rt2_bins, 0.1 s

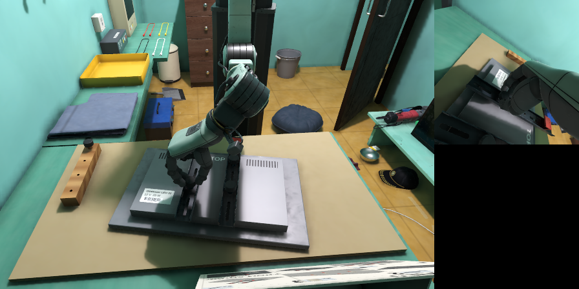R 675 -21 107, 0 0 -100, 5 -100 0, 18, tips 19 37 148, 30 75 150, 8 74 149, -13 52 68. Base. Camera 1128 142 595, -76 -16 -62, -20 98 -1

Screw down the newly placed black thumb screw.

0 128 128 127 129 127 155 215 128 126 128 128 129 127 128 130 128 128 128 128 128 128 128
